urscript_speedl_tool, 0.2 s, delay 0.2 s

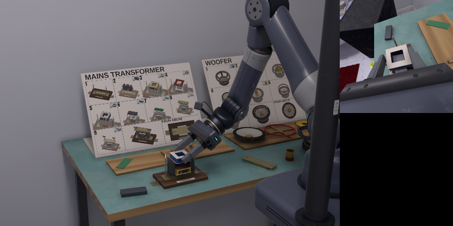R 31 607 1330, -76 55 -35, -42 -1 91, 56. Base. Camera 689, 0 33 94, 100 0 0

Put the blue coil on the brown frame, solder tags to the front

speedl(in_tool([-0.018, -0.002, 0.012, 0.00, 0.00, 0.00]), a=5)
rq_move(150)
set_base([0.000, 0.000, 0.00])
